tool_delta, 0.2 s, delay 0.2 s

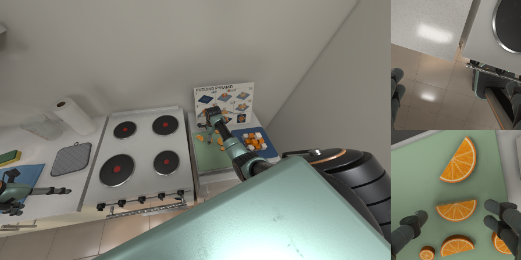R 95 740 481, 0 100 1, 12 -1 99, 72, tips 0 -45 145, 12 44 146, -12 44 147. L -566 547 75, 0 100 0, 91 0 41, 126, tips 0 75 145, 12 -74 147, -12 -74 147. Base. Head -24 54. Camera 790, 0 81 59, 100 0 0

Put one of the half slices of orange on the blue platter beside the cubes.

R499501504500500500501t500500500i500500500m500500500 L500500500500500500500 B500500500
